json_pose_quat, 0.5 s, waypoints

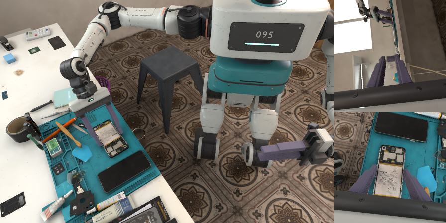R 413 -478 20, 32 35 -88, 74 -67 0, 74. L 419 35 52, 29 -96 0, 0 0 -100, 26. Camera 814 -131 640, -65 -20 -73, -21 97 -8
{"right": {"position": [0.413, -0.478, 0.020], "rotation": [0.098, -0.887, -0.393, -0.223], "gripper": 0.074}, "left": {"position": [0.419, 0.035, 0.052], "rotation": [0.102, -0.105, 0.698, -0.701], "gripper": 0.026}}

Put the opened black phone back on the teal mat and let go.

{"right": {"position": [0.413, -0.478, 0.023], "gripper": 0.089}, "left": {"rotation": [0.103, -0.104, 0.698, -0.701]}}
